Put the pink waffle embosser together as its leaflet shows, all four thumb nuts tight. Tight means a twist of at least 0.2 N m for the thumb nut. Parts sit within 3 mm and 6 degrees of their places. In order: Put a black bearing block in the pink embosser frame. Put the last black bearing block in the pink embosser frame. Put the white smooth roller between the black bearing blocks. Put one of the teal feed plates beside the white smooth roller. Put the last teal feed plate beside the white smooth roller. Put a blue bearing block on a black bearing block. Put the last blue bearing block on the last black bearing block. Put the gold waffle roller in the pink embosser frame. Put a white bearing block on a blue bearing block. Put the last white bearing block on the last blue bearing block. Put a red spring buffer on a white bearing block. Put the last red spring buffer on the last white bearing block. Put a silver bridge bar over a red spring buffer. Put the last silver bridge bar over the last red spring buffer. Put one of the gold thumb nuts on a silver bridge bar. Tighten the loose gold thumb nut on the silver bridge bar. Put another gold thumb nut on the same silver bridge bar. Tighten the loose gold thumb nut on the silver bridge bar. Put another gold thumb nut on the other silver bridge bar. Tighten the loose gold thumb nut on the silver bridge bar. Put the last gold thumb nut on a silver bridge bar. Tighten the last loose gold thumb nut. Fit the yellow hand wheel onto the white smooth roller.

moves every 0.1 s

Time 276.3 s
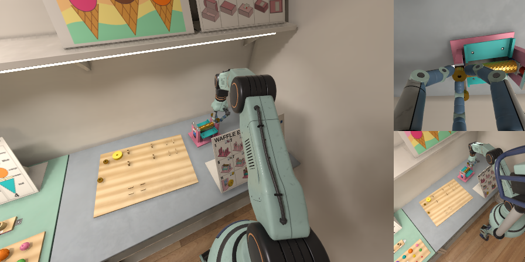C546 R530652421500600500403500525021t500482646i516509646m484509645e535558340

R499499499500552500500t500510496i487493494m511493494
R500499499500553500500
R500499500500553500500
R500500500501553500500i489494494
R500500500501552500500t500509496m511494495
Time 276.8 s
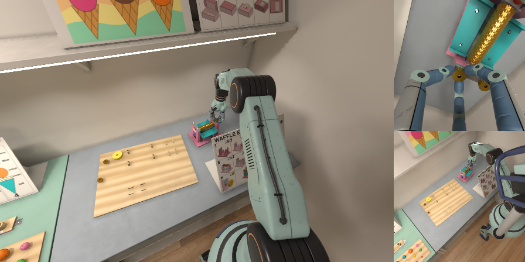C546 R530652421500600500467500594021t500482646i516509646m484509646e535558340

R499499500500553500500
R499499500500553501500t500508496i490495495m509494495
R500500500501553500500
R500500500500552500500
R499499500500552500500
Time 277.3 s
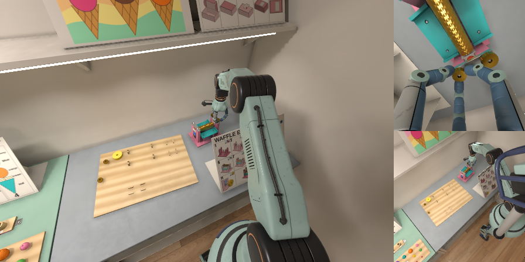C546 R530652421500600500553500585021t500482646i516509646m484509646e535558341

R500499500500553500500t500509496i489493494m511494494
R500499500501552500500m512493494
R500499500501553500500i488493494
R500499500500552500500t500510496
R500499500500552500500
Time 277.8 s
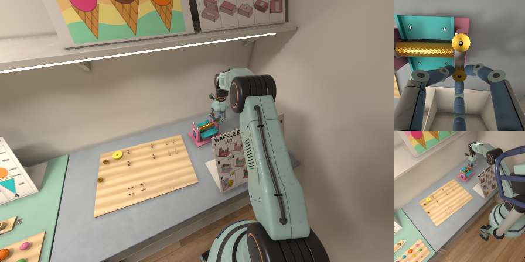C546 R530652421500600500600500492021t500482646i516509646m484509646e535558341

R500499500501553500500
R500500500501553500500
R500500500500553500500
R500499500500553500500t500508496i489494494m510494495
R500499500500549500500
